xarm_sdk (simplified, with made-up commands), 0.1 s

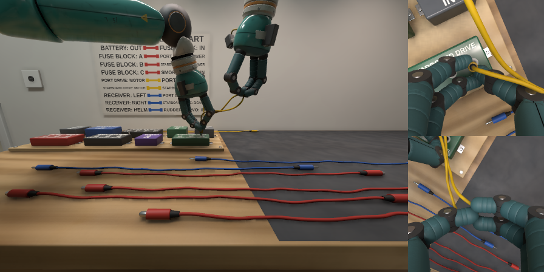R 533 -91 147, 24 8 -97, 57 -82 8, 0, tips 0 -6 129, 12 3 130, -12 4 131. L 588 9 69, 29 -23 -93, -48 -88 7, 0, tips 0 6 143, 12 -12 147, -12 1 143. Base. Head 0 13. Camera 191 0 125, 98 0 -22, 0 -100 0
right.set_servo_cartesian([532.8, -91.4, 146.9, 175.5, -14.3, 36.2])
right.set_gripper_position(0)
right.move_thumb(0.0, -6.1, 129.4)
right.move_index(11.5, 3.0, 130.4)
right.move_middle(-11.5, 3.6, 130.7)
left.set_servo_cartesian([588.2, 9.2, 68.7, 176.0, -21.1, -27.2])
left.set_gripper_position(0)
left.move_thumb(0.0, 5.9, 143.4)
left.move_index(11.5, -12.3, 147.0)
left.move_middle(-11.5, 1.4, 143.0)
base.move(0.0, 0.0, 0.0)
head.move(0.0, 12.5)

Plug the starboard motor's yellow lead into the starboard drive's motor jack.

right.set_servo_cartesian([532.8, -91.4, 147.1, 175.5, -14.3, 36.2])
right.set_gripper_position(2)
right.move_thumb(0.0, -1.6, 126.2)
right.move_index(11.5, 0.3, 128.7)
right.move_middle(-11.5, 0.4, 128.8)
left.set_servo_cartesian([588.3, 8.6, 72.5, 175.9, -21.1, -27.2])
left.move_thumb(0.0, -14.2, 131.5)
left.move_index(11.5, 10.7, 136.1)
left.move_middle(-11.5, 12.3, 137.1)
